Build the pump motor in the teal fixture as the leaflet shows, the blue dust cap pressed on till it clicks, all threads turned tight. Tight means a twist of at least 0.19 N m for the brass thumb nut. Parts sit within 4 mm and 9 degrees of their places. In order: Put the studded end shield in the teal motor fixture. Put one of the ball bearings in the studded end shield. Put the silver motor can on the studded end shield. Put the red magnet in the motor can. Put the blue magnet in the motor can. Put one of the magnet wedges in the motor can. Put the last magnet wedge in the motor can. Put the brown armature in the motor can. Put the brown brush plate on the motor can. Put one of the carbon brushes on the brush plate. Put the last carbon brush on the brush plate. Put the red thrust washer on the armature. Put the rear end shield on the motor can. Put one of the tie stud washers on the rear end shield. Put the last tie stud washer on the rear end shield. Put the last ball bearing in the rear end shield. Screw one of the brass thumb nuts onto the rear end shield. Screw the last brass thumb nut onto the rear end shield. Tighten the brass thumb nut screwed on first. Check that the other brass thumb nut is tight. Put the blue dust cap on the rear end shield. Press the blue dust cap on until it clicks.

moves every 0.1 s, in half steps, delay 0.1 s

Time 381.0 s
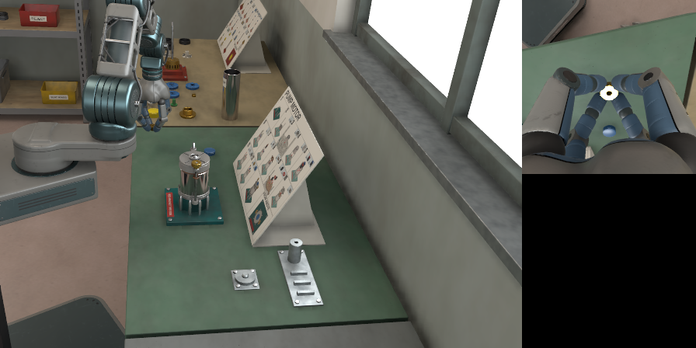C530 R432709672500600501567499574017t500482656i518500657m500518657r482500657e426598619

R547458417497418500500
R547456417499418502500
R546454419500422500500
R546452419498422499500
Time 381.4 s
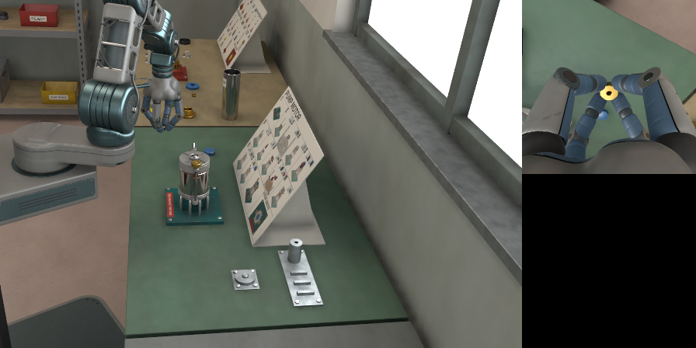C530 R442700654500600501514499599017t500482656i518500657m500518657r482500657e429591601

R546450419498422499500
R546450421497424500500
R546448421497424500500
R545448423498424499500
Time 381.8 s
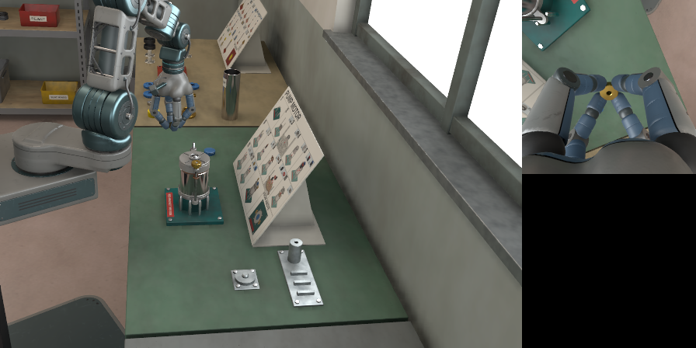C530 R452689637500600500459500591017t500482656i518500657m500518657r482500657e429586582

R545446423500424500500
R543444424500424500500
R543444424498424499500
R541450428498426499500
